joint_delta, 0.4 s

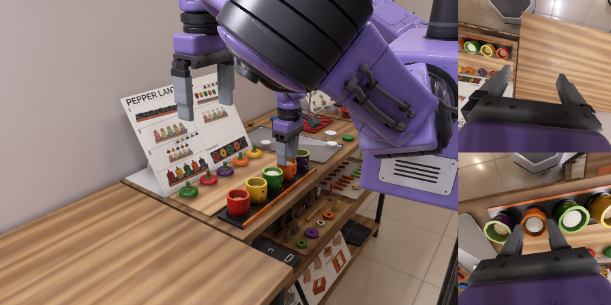R joints 124 34 40 124 -64 -61 99, 389 -144 882, 0 0 -100, 13 99 0, 49. L joints 162 61 44 120 -16 -115 78, 383 259 1153, 0 0 -100, 13 99 0, 94. Torso joints 758. Base. Camera 31 760 1341, 48 -77 -42, -86 -52 -2

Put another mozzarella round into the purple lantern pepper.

R558626443548487456441500 L501498501500502500501500 B500500500
